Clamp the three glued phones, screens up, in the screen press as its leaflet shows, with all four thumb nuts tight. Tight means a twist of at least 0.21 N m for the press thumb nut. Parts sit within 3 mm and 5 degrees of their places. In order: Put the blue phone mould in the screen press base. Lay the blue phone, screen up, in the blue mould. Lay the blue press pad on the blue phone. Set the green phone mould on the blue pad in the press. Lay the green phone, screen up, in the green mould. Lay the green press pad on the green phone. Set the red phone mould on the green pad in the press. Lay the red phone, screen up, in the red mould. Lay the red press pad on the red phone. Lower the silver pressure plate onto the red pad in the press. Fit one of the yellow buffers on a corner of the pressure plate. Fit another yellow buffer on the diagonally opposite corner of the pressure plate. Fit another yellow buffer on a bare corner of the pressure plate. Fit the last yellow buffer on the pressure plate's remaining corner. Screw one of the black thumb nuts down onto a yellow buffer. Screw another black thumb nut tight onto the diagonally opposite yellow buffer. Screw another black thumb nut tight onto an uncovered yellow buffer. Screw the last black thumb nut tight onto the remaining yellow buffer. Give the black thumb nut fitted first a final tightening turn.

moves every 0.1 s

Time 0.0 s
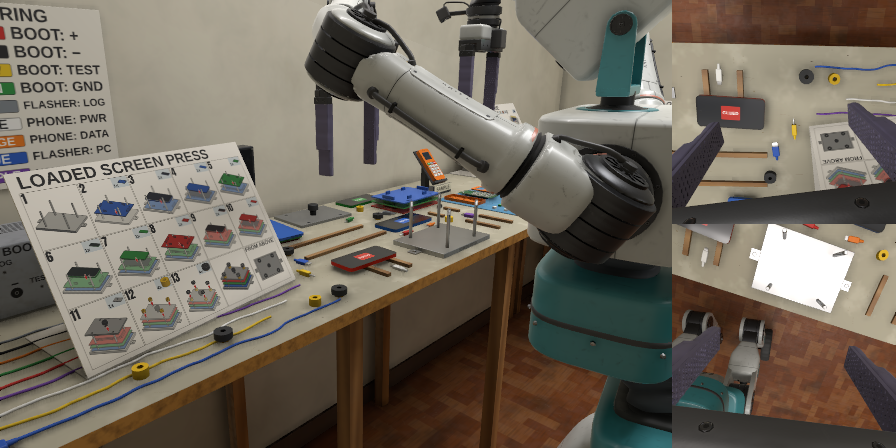C516 R574521524500600500558500581128e646474525 L505540474500600500442500418128e504494402

hold
hold
R502499502500501500500
R504499504500502501500
R506498507500503502500
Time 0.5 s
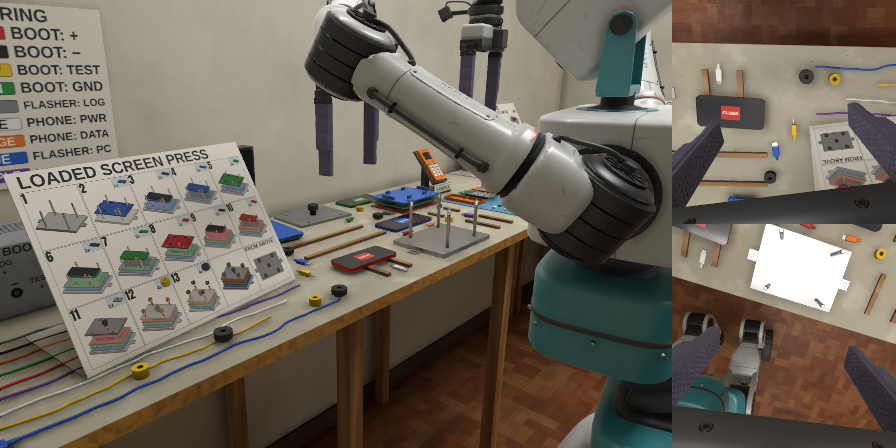C516 R575520525499600500560501580128e647474526 L505540474500600500442500418128e504494402

R509497509500504502500e512501498
R512496511500506502500e515501496
R515496513501507502500e518503498
R518497515500508503500e521505499
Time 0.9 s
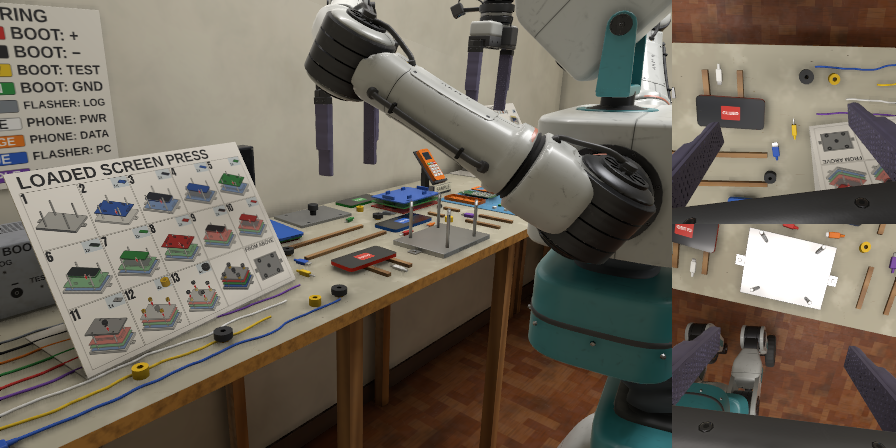C516 R580519530495600501567503574128e653475525 L505540474500600500442500418128e504494402

R520498516499509504500e524507498
R522498516499509504500e525509498
R524499516499510504500e526511498
R525501516498510505500e527514499
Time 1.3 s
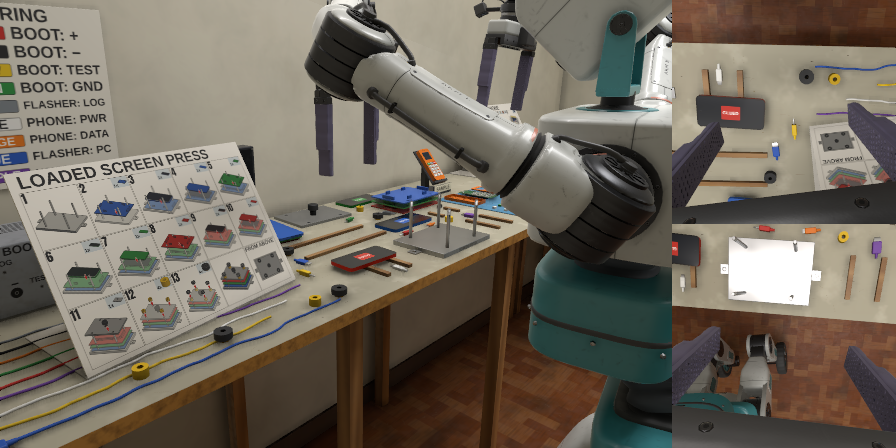C516 R589518536489599500575509565128e665480525 L505540474500600500442500418128e504494402

R526504516497510505500e528517499
R526506515495510505500e527519500
R524509513494509505500e526522501
R522512511494508506500e524525502
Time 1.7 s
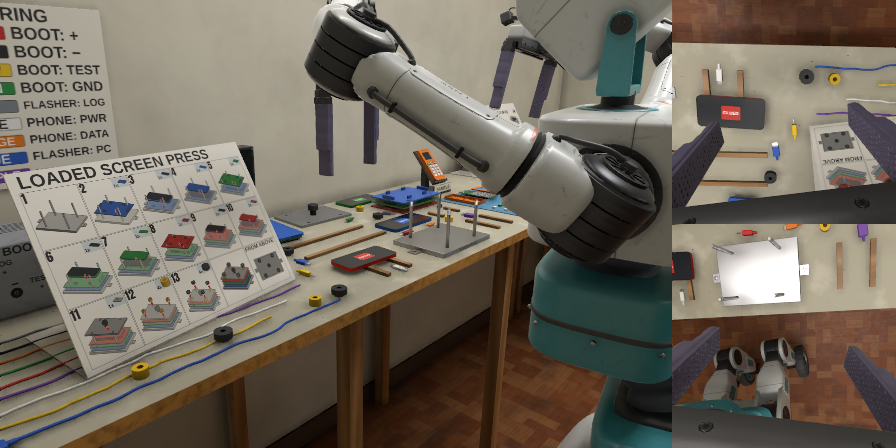C516 R601521543478597494583522551128e677489525 L505540474500600500442500418128e504494402

R520515509494508506500e523528502
R517518507493506505500e519530504
R512520504492504505500e515531507
R507521501492503505500e512533508
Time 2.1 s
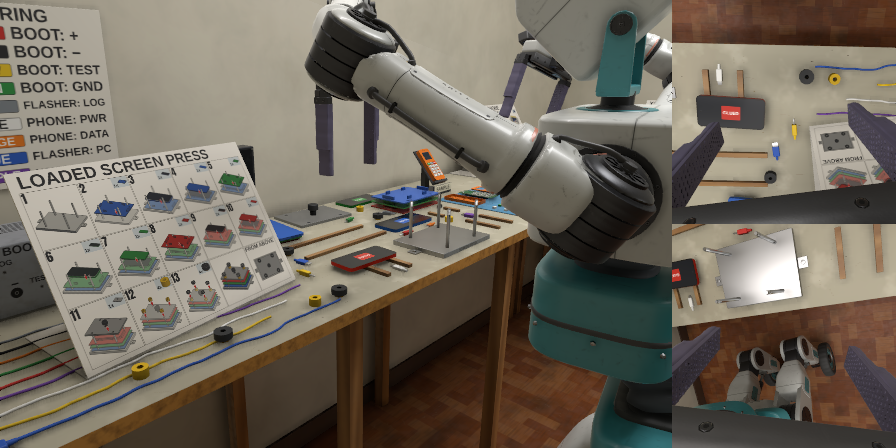C516 R607528546469594486585534541128e686503527 L505540474500600500442500418128e504494402

R502522498492501505500
R497522496491499504500e502533512
R492521493492498503500e497532514
R487520490493496503500e493531515
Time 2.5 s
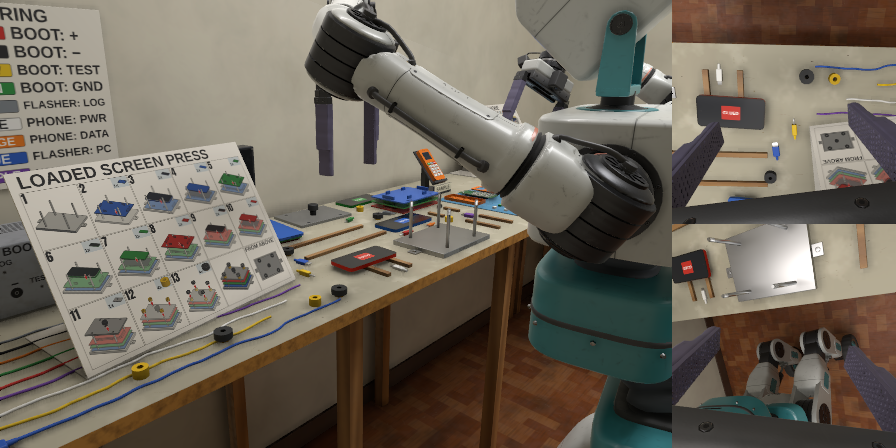C516 R606538544463589474582545536128e688518532 L505540475500600500442500418128e504494402

R484518488494494502500e489528516
R481516486495493501500e484524518
R479513484497492501500e479520519
R477511482498491500500e476516518
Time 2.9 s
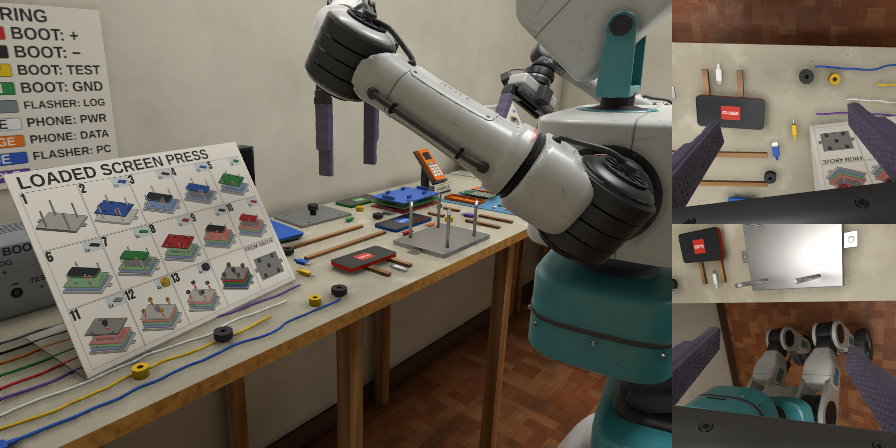C516 R597546537464586463576550542128e681528540 L505540474500600500442500418128e504494402

R478509480499490499500e474512517
R479506480501490498500e473505516 Le500498499
R480504480503490498500e473499514 Le501500500
R480502479505489497500e469495513
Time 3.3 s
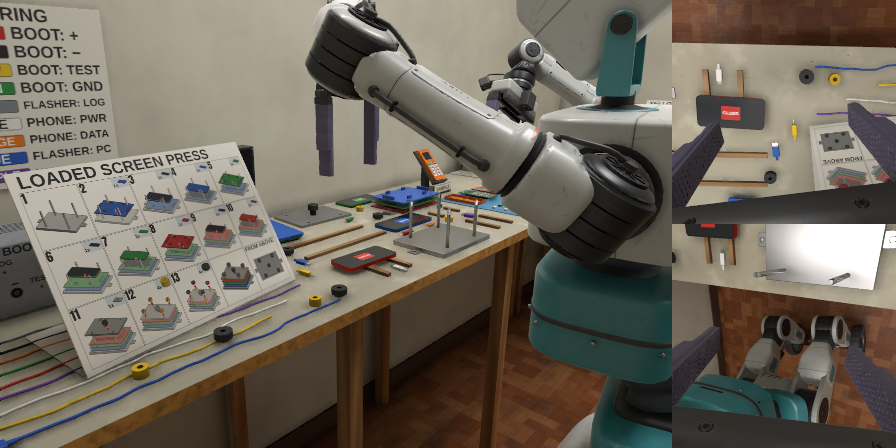C516 R588548528473588460570546555128e669531547 L505540475500600500442500418128e504493402

R482502481506490496500e472491511
R485502483507491497500e475487508
R488501485508492497500e477485506
R490500487508493496500e479485505
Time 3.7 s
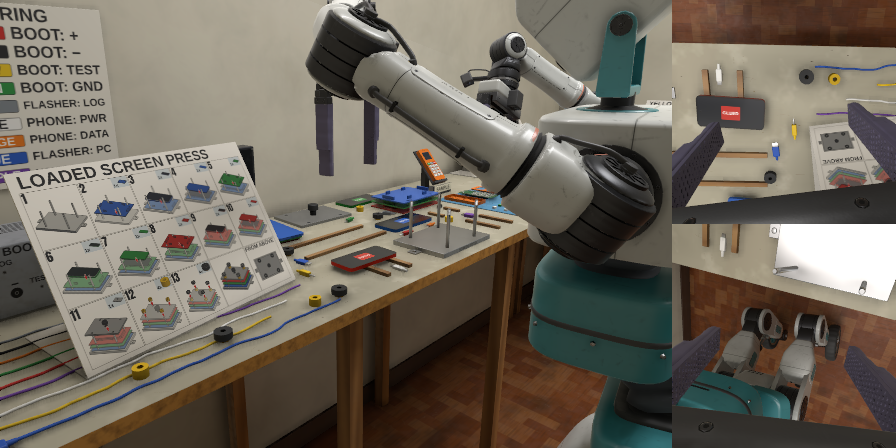C516 R582549521484593468564535569128e657526551 L505540474500600500442500418128e504493402

R492500489509494496500e479482503
R494500491509495496500e483481501
R496500493509496496500e485480499
R497499495509497496500e487480498
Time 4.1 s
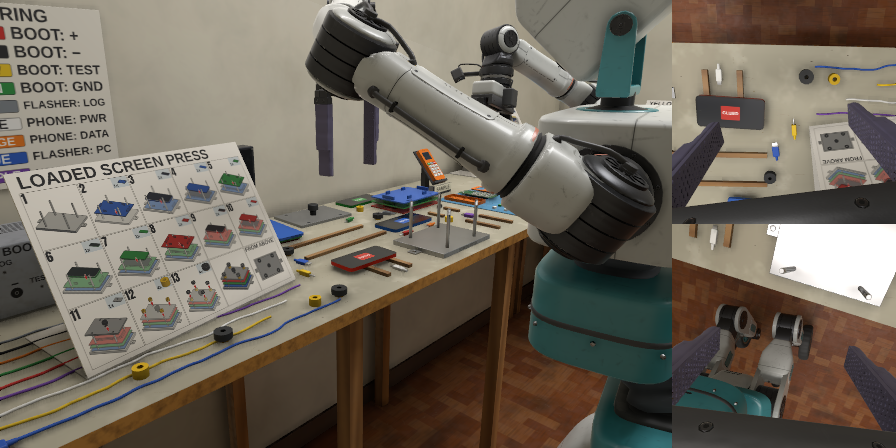C516 R579549518491597479561522576128e649518551 L505540474500600500442500418128e504493402

R498499497509497497500e488481497
R498499498508497497500e491483497
R499499499508498497500
R500499500507499498500e494486496
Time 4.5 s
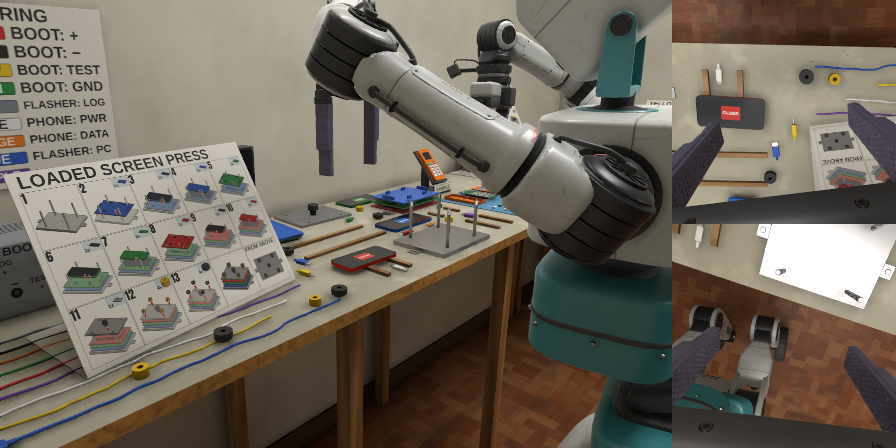C516 R579548517497600492559508581128e644510550 L505540474500600500442500418128e504493402

R501499501505500498500
R501499501504500498500e497490497
R500499501504499499500
hold
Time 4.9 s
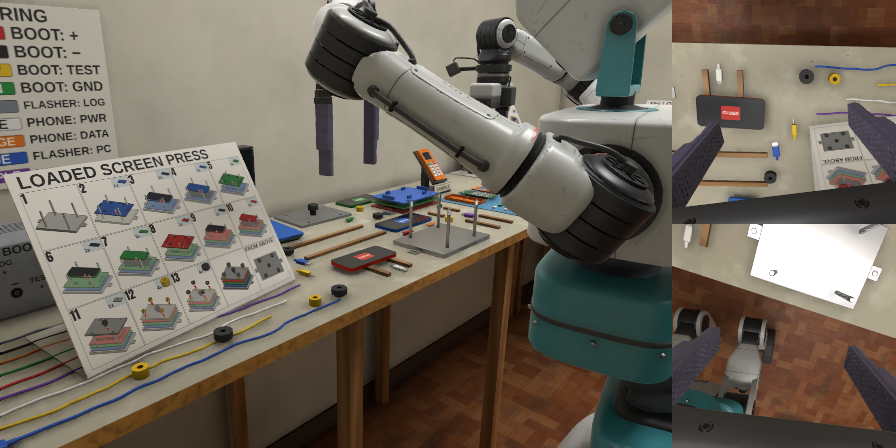C516 R579548517500600500558501582128e643506549 L505540474500600500442500418128e504493402

R500500500501500500500
hold
hold
B500500499
B495500491
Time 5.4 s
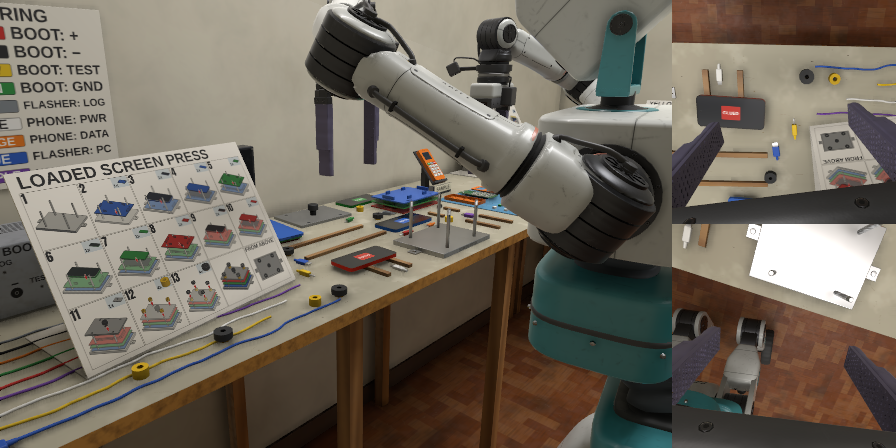C516 R579548517500600500558500581128e642506549 L505540475500600500442500419128e504493402

B485500474
L502499500 B476501457
R504499499 B470502446
B469502444
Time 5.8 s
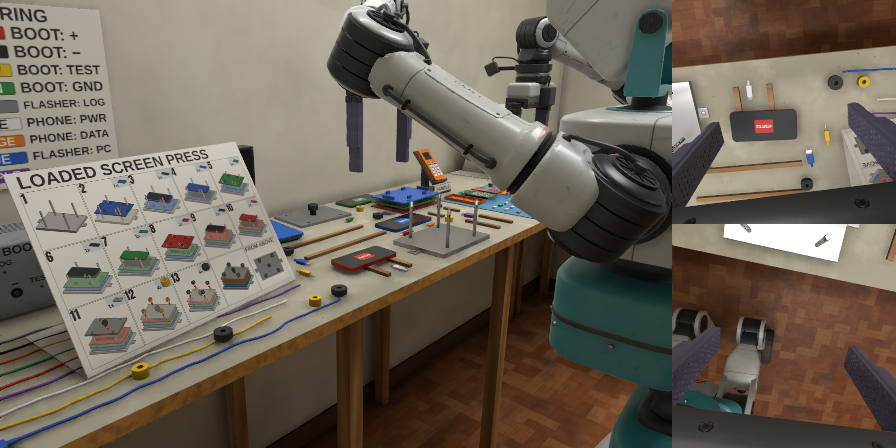C516 R601548514500600500569500573128e664506538 L522540482500600500431500427128e510493409

L500500500 B473501451
B481500466
R498500501 B491500484
L497501500 B499500492
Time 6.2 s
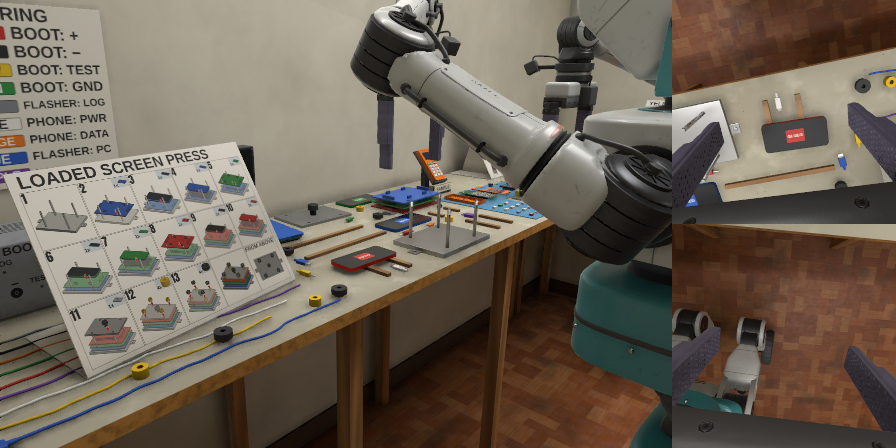C516 R615548510499600500575500566128e684506526 L534540485499600500425500434128e517493415

B502500486
B501500473
B500500459
L502500500 B499500449
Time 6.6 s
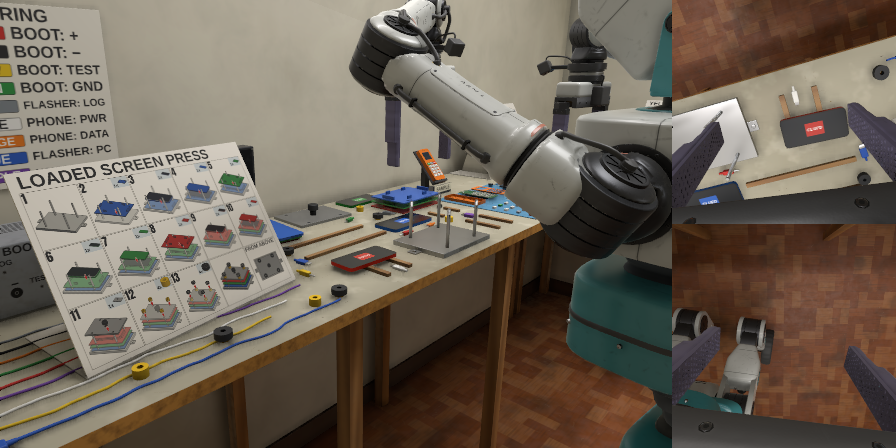C516 R625548510500600500581500559128e693506522 L541540494500600500419500441128e517493424

L501500501 B499500440
R501500500 B499500433
B500500428
B500500426
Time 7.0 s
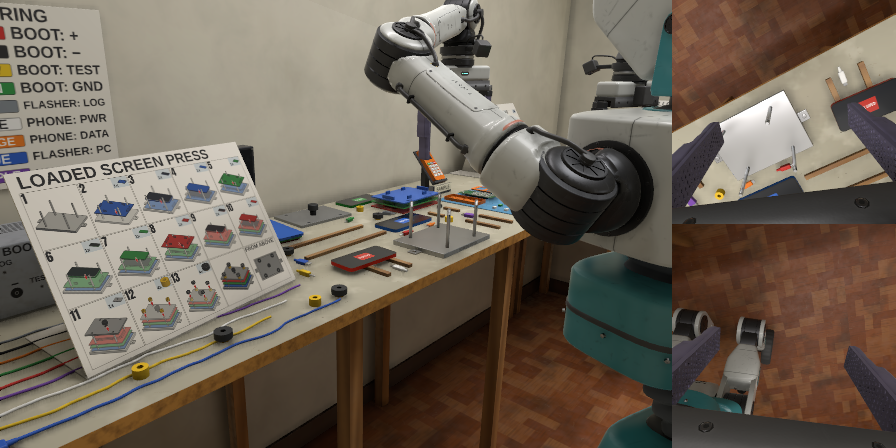C516 R646548508500600500591500540128e714506506 L561540509500600500409500459128e522493445

B500500425
L500500500 B499500426
B499500430
B500500435
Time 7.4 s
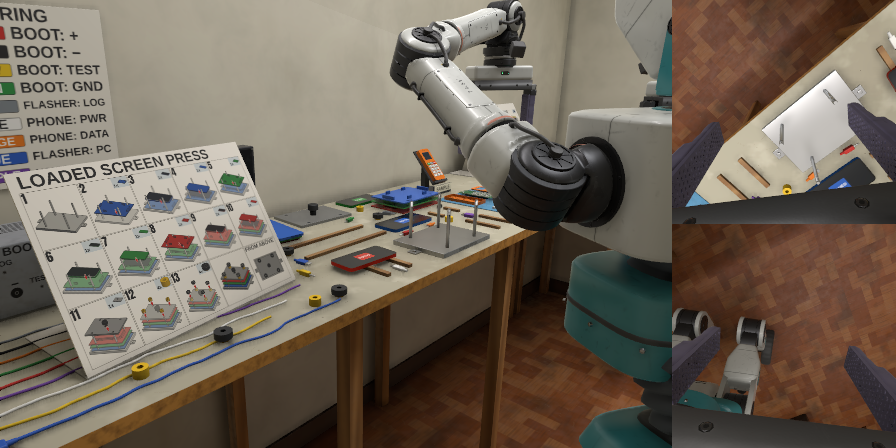C516 R668548500500600500598500519128e734506483 L585540520500600500402500480128e533493467

B500500443
B500500452
B500500462
R499500500 L499500500 B500500474
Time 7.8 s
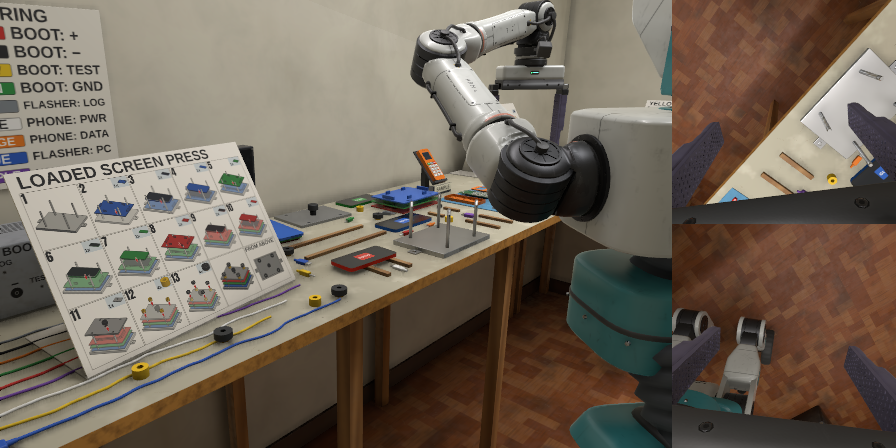C516 R679548494500600501600500507128e744506465 L600540525500600500400500493128e543493480

B500500486
R499500501 L498500500 B502500495
B510500498
B521500496
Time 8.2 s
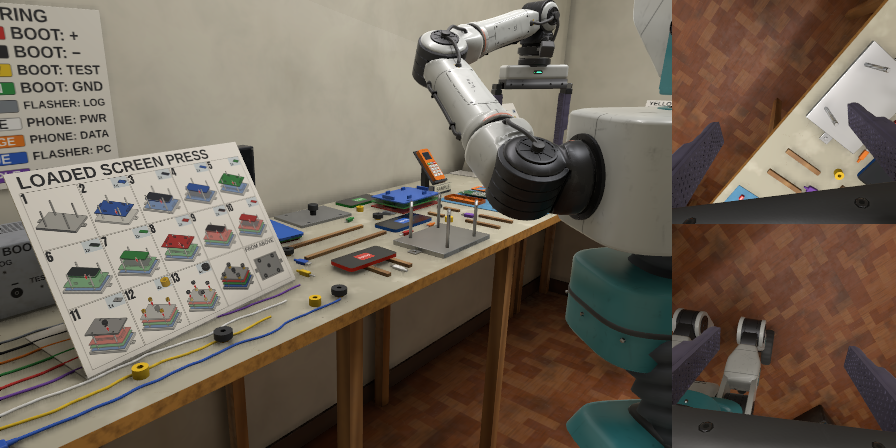C516 R681548495500600501600500504128e745506464 L603539528500600501400500496128e545493484

B533500493
B542500490
B550499488
B557499487
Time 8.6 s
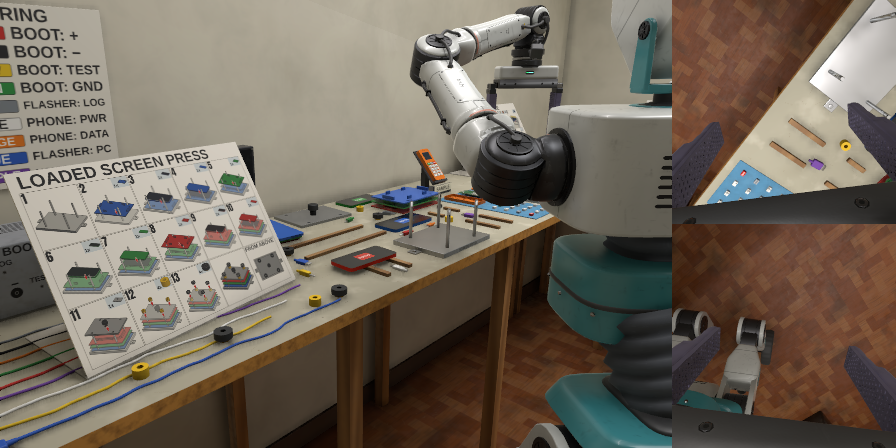C516 R683548510500600501600500501128e746506478 L605540545500600500400500498128e546493503

B562499486
B565499485
B565499484
B564499485
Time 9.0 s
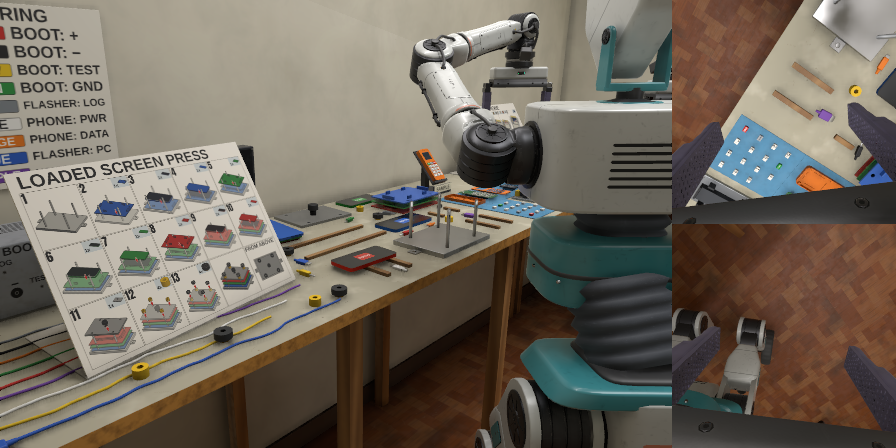C516 R688548539500600500600500496128e749506501 L612540578500600500400500504128e550493535

B561499486
B556500487
B549500488
B541500490
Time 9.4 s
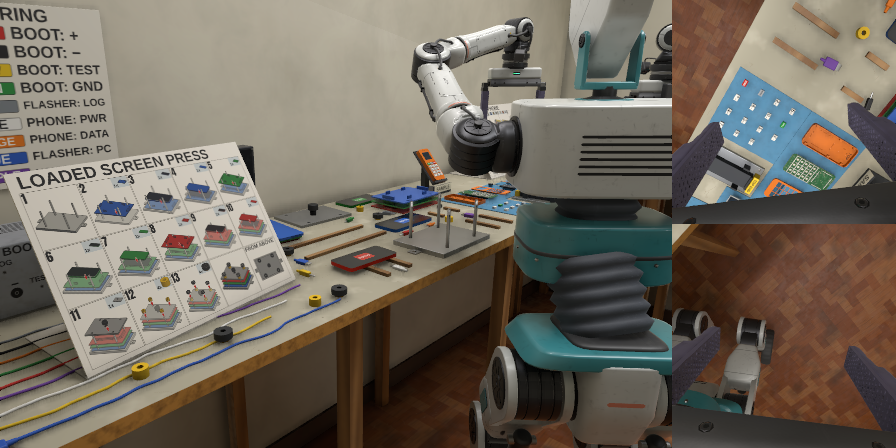C516 R692548561500600500600500492128e752506521 L618540602500600500400500508128e555493563

B531499493
B521499495
B510500498
hold
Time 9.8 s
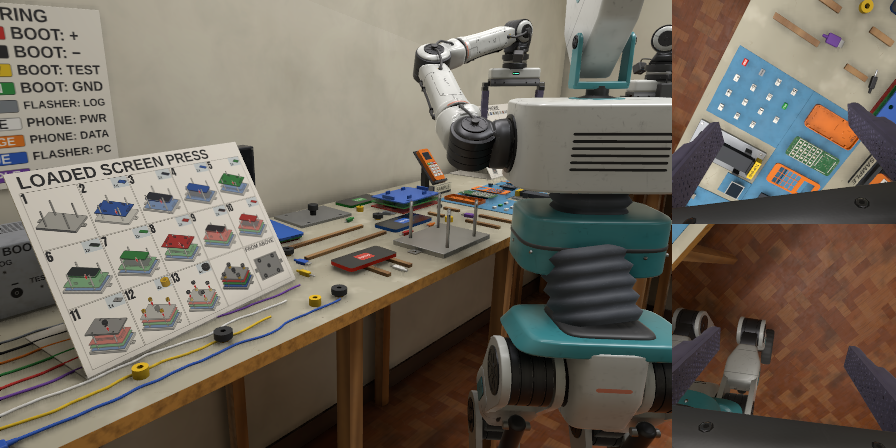C516 R694548568500600500600500491128e753506529 L620540610500600500400500509128e557493574

hold
hold
hold
hold
hold
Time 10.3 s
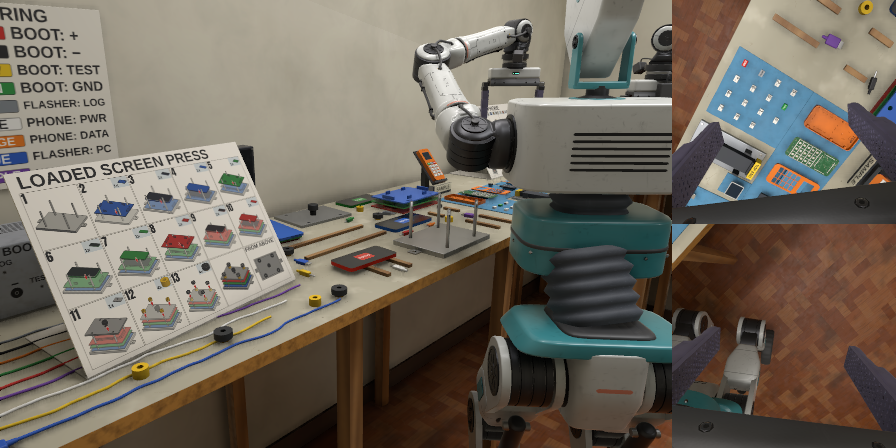C516 R694548567500600500600500491128e753506528 L620540609500600500400500509128e557493574

L494503503500493500474
L486506508500484500500
L476510512500475500500
L469514514500466500500
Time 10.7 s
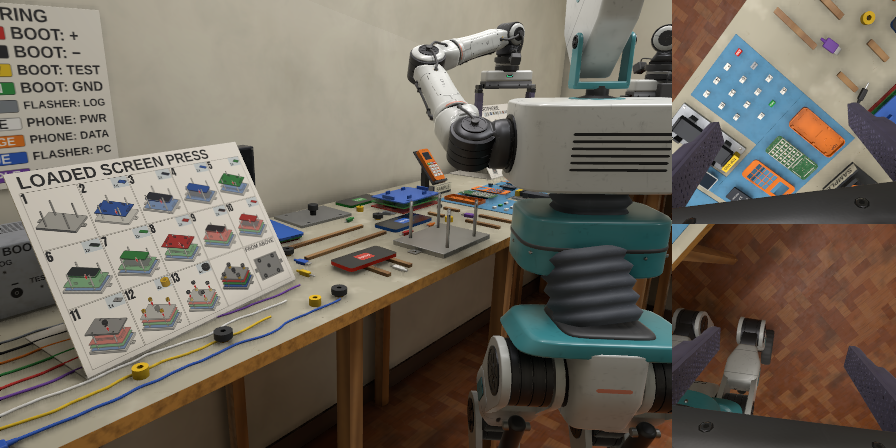C516 R694548567500600500600500491128e753506528 L614542613500600500401500486120e553494574

L464518514500460500500
L461520514500457500500e472505494
L459519516500455500500e474504493
L459518517500454500500e477505493
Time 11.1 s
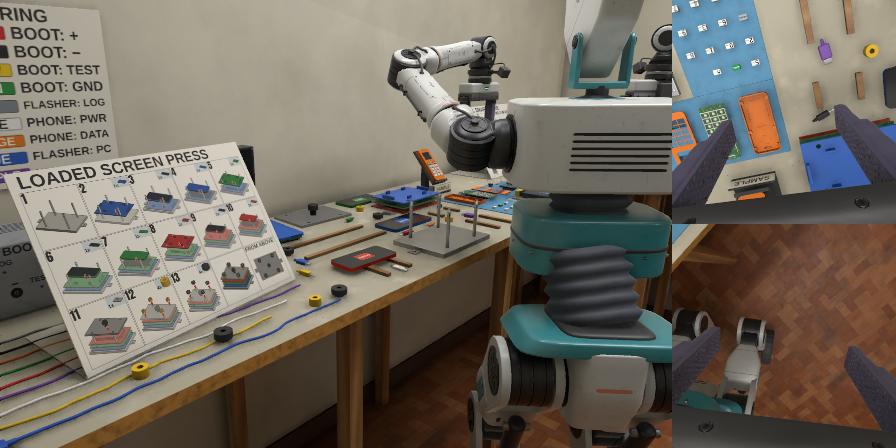C516 R694548567500600500600500491128e753506528 L597551619500600500430500429102e541497571

L459519519500455500500
L460519520500455500500
L460520519500455500500
L459522518500455500500
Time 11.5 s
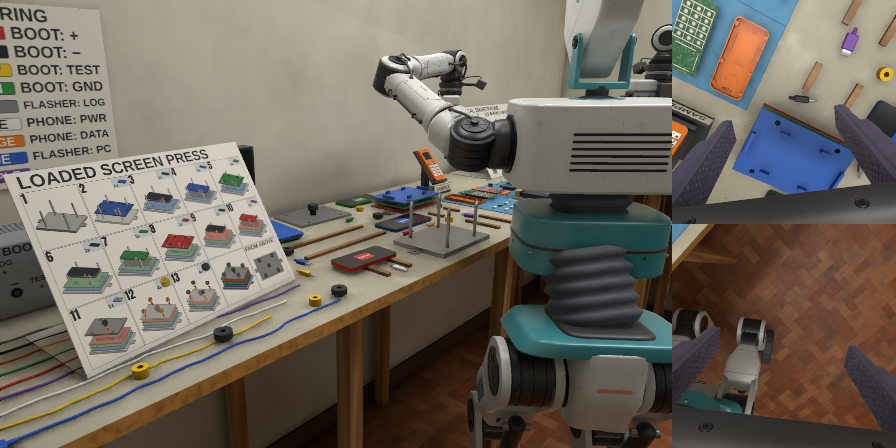C516 R694548567500600500600500491128e753506528 L579559628500600499492499400102e532501569

L459521519500455501500e488507496
L461519519500455501500e492505497
L466519517501460500500
L472521514501467500500
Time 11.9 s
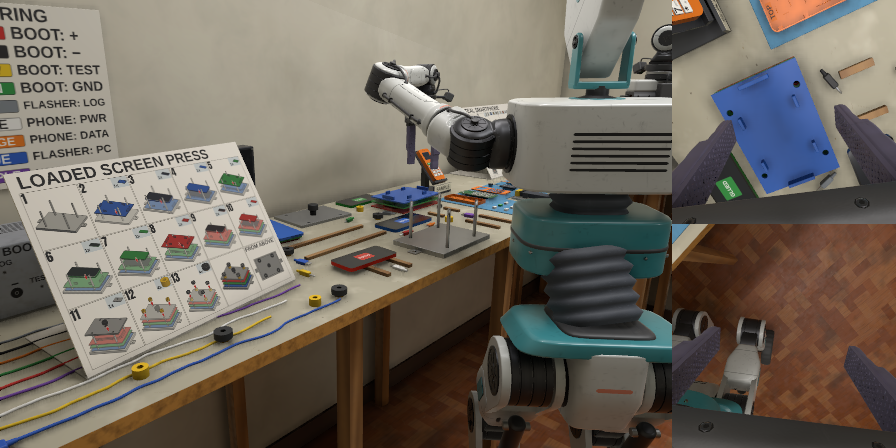C516 R694548567500600500600500491128e753506528 L564567635500600499549499413102e528504569

L483521509500479501500
L493519505500491501500
L498512502501497500500
L499503501501499500500
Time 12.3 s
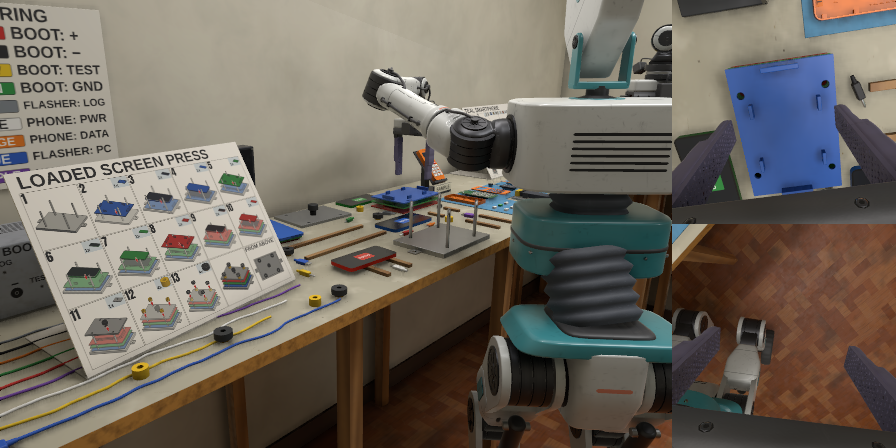C516 R694548567500600500600500491128e753506528 L557576638500600500571499430102e527508569

hold
hold
hold
hold
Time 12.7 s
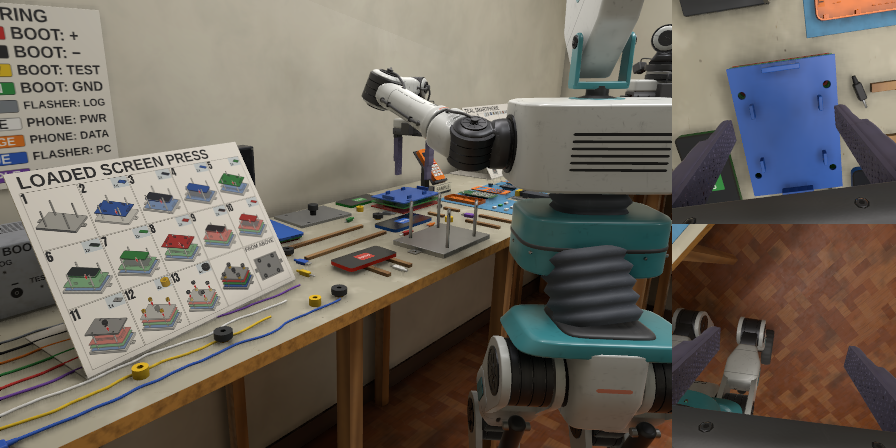C516 R694548567500600500600500491128e753506528 L557576638500600500571500430102e527508569

L502509499500501500500
L504518499
L503523499
L501522499
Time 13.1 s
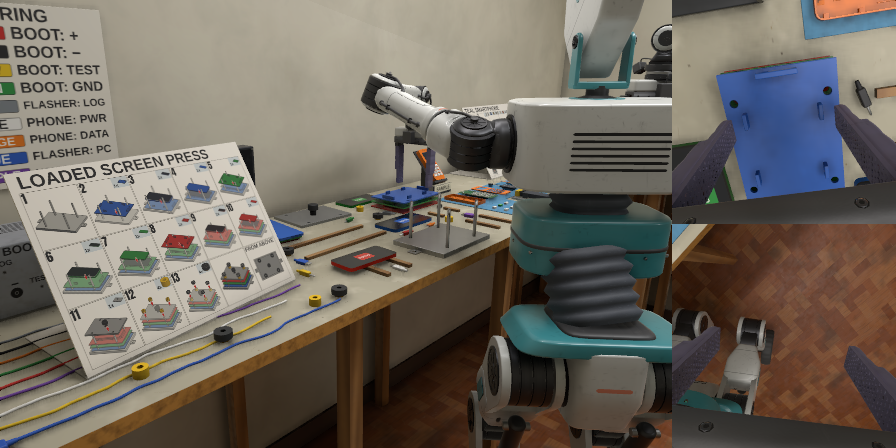C516 R694548567500600500600500491128e753506528 L558584638500600500571500429102e526510570

L500517499
L499511499
L499507499
L500504499500500500472
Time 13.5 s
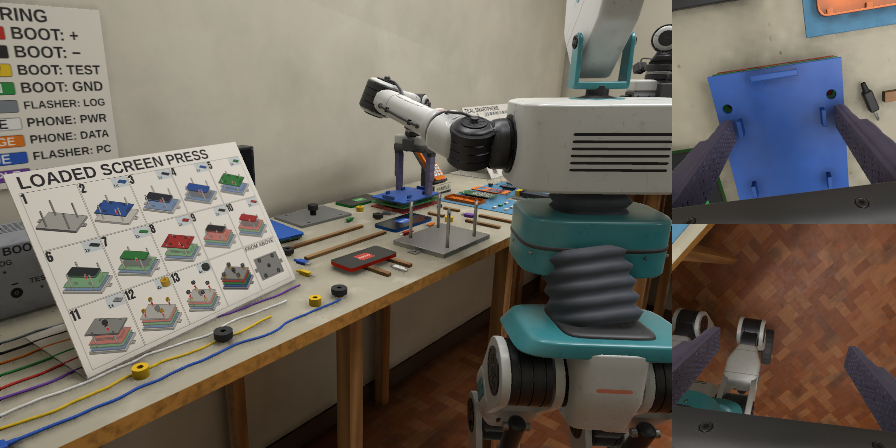C516 R694548567500600500600500491128e753506528 L558588638500600500571500429102e525513570

L500502499
hold
hold
hold
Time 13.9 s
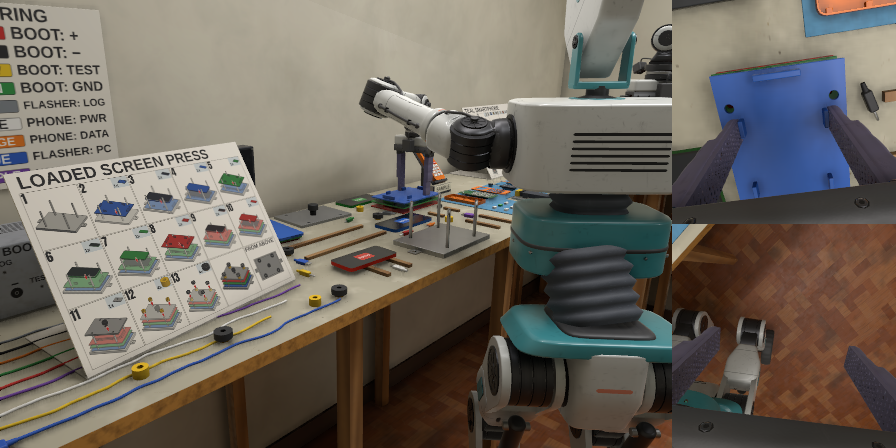C516 R694548567500600500600500491128e753506528 L558588637500600500571500429088e525513570

hold
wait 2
L503491497500501500500
L508481492500503500500
L520477479500506500500e496484491
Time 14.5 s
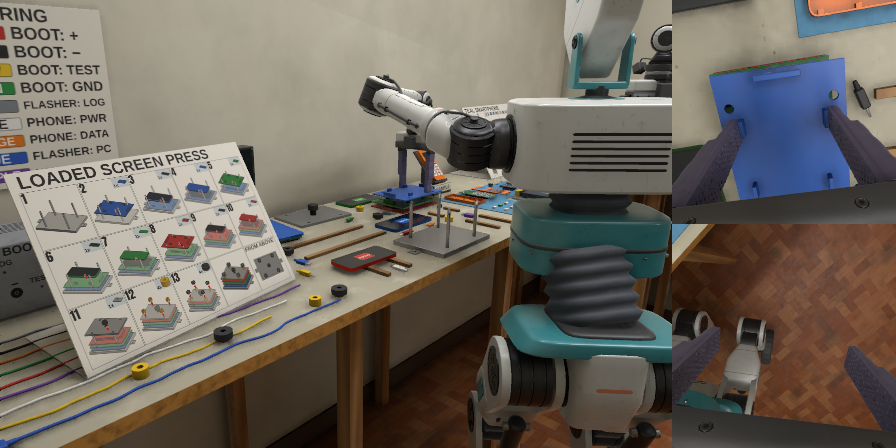C516 R694548567500600500600500491128e753506528 L559586636500600500570500428087e525511569

L532479465500510500500
L539482456500513500500
L543484453499514500500
L544485451499515500500
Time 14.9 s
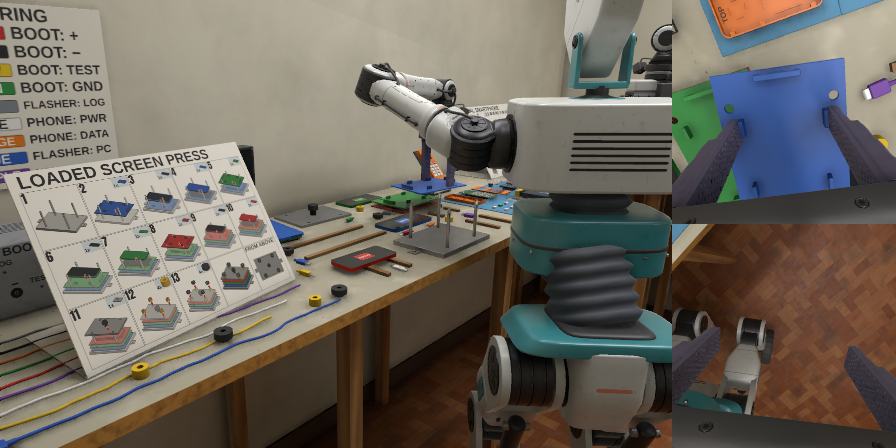C516 R694548567500600500600500491128e753506528 L573577621500600501558501418087e523504565

L544485449499515500500e507484497
L544485448499515500500e512482499
L545484449499515500500e517483502
L544484450498515500500e521483503
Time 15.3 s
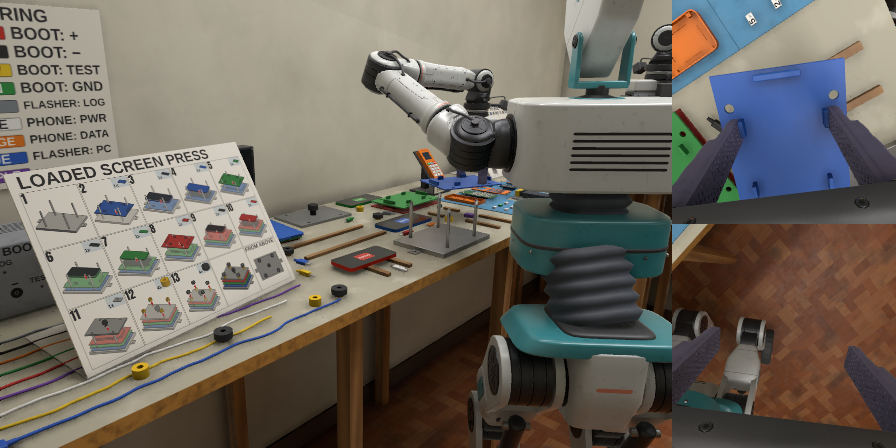C516 R694548567500600500600500491128e753506528 L595570596499600501535501406087e527497564

L543484452498515499500e524482503
L540486455499514499500
L537489458500512500500
L529491468499509500500
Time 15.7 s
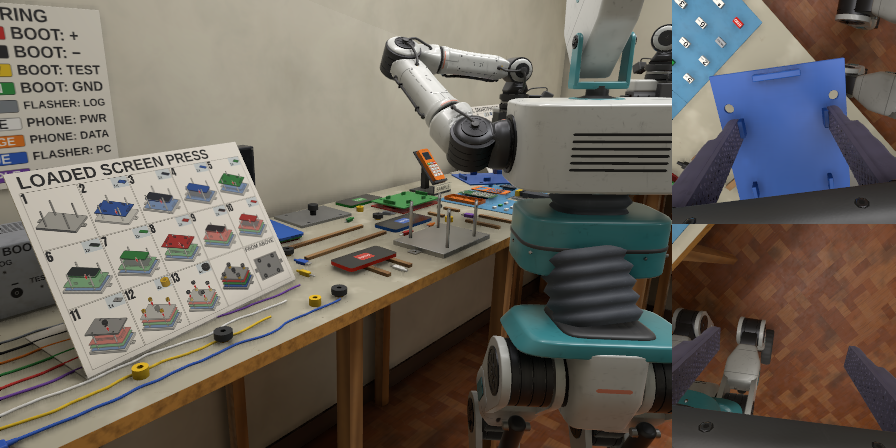C516 R694548567500600500600500491128e753506529 L610565578499600501517501401087e539489565

L520493480499506499500
L510496491
hold
hold
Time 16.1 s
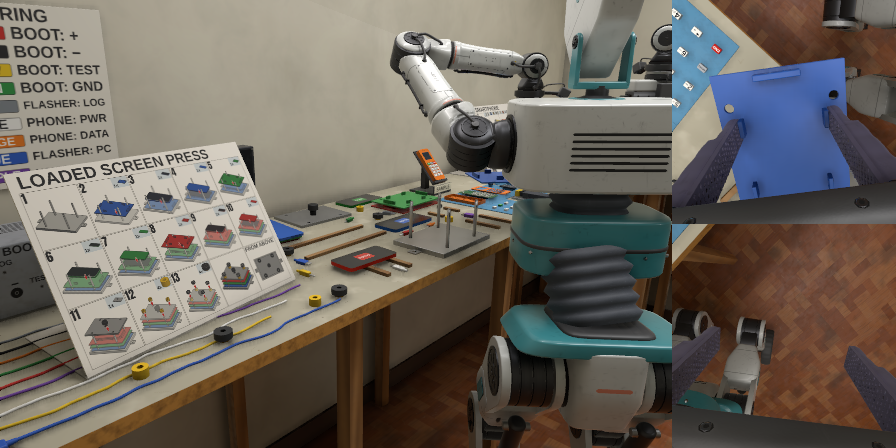C516 R694548567500600500600500491128e753506529 L618563571500600500510500400087e543487566

hold
B500500503
B500500511
L500500500 B500500523
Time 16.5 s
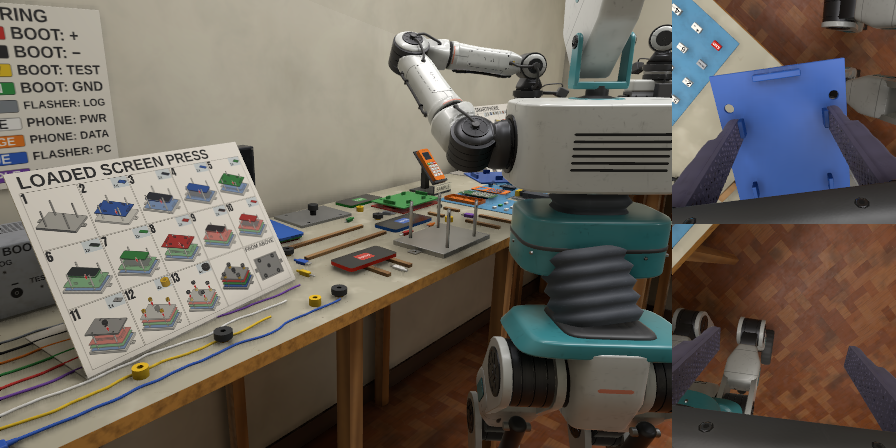C516 R692548569500600500600500493128e753506530 L616563570500600500512500401087e542488565

B500500535
R499500501 B500500546
B500500556
R499500500 B500500563
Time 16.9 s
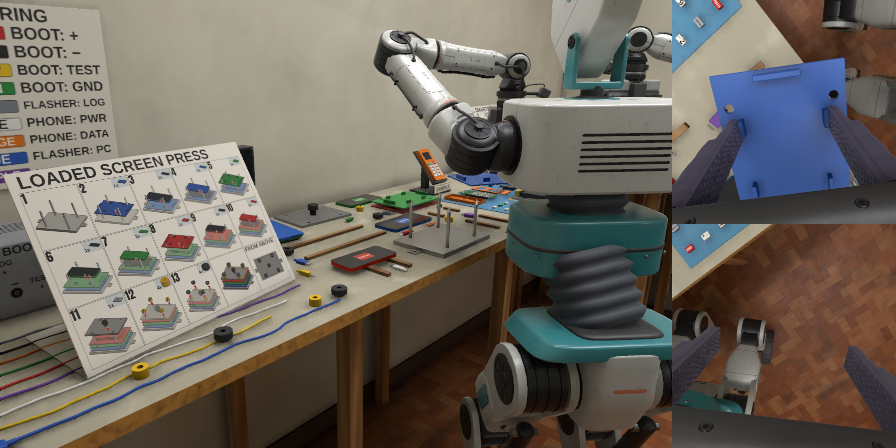C516 R682548577500600500600500506128e746506547 L606563569500600500524500403087e532488553

L499499499 B500500569
B500500574
B500500576
B500500576
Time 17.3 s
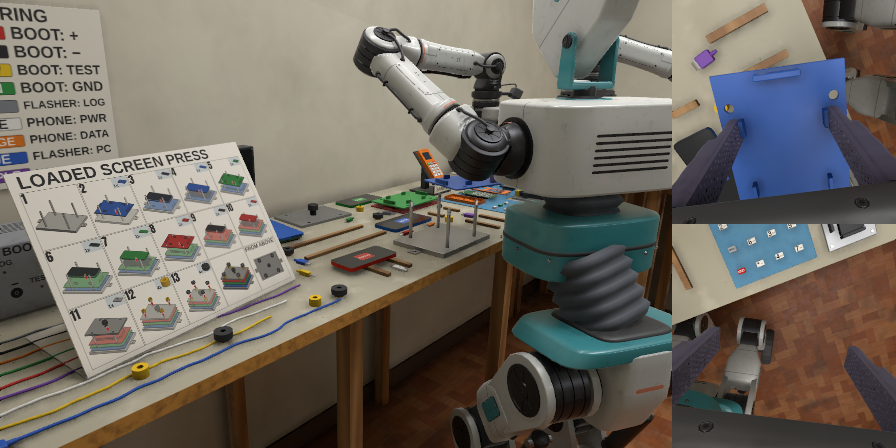C516 R661548587500600500596500528128e730505572 L589562562500600500545500411087e521488530

R500500500 L500500500 B500500574
B500500570
B500500564
B500500556
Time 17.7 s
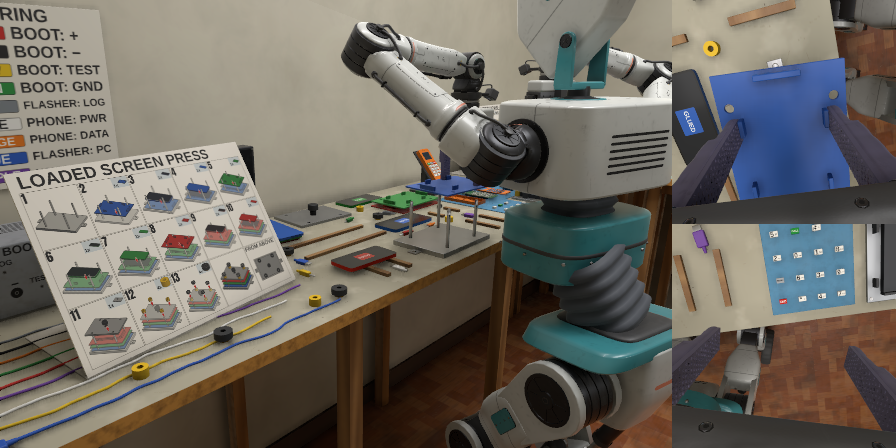C516 R637548592500600500587500550128e710505593 L573563551500600500565500424087e515488506

B500500547
B500500537
R501500500 B500500526
B500500514
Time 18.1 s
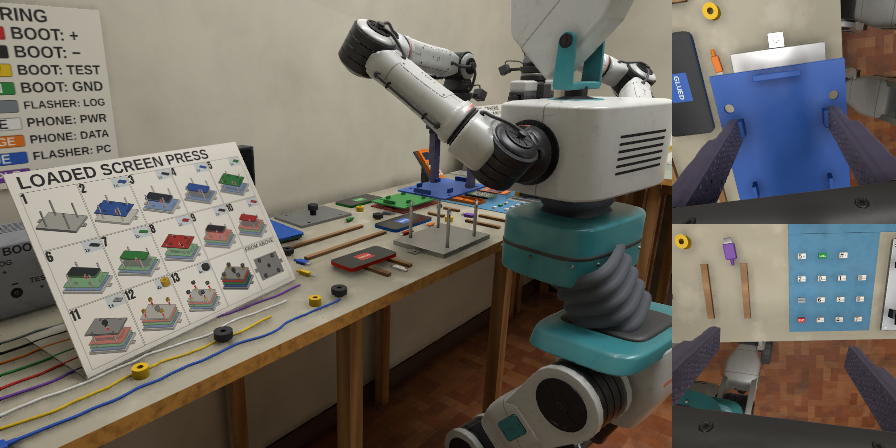C516 R627548593500600500581500558128e698505602 L567563545500600500573500431087e514488493

R502500500 L501500501
R501500500
hold
hold
hold
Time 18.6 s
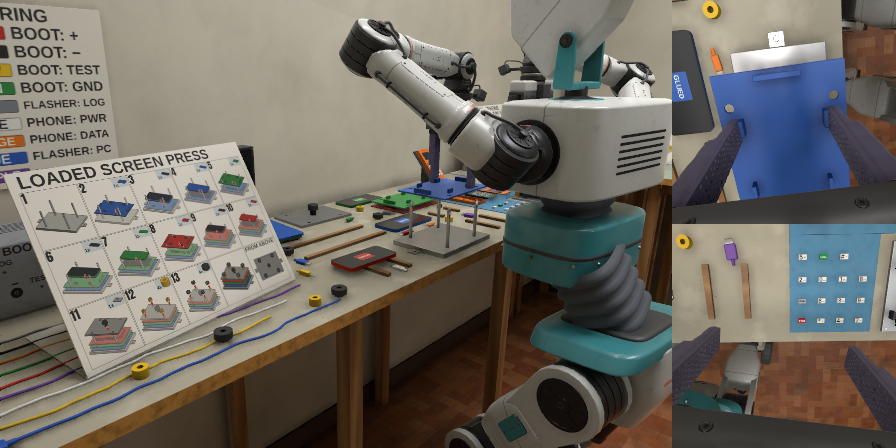C516 R627548593500600500581500558128e697506602 L567563545500600500573500431087e514488493

L502506503500501500500
L503511505
L502512504500501500500
L501510502
